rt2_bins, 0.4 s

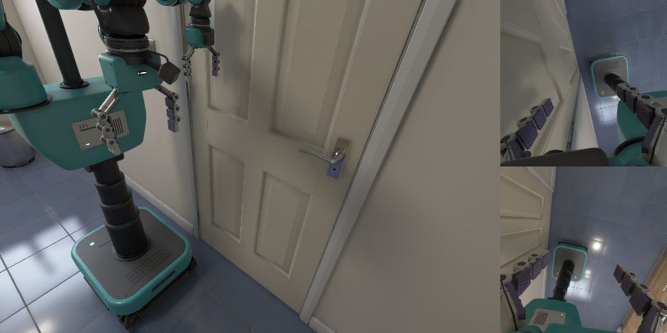R 568 -92 1165, 0 0 -100, 0 -100 0, 116. L 307 303 1166, 0 0 -100, 0 -100 0, 116. Camera 979 -312 1408, -47 67 -57, 79 61 7

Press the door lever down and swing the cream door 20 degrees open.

0 127 128 94 128 128 128 0 127 128 94 128 128 128 0
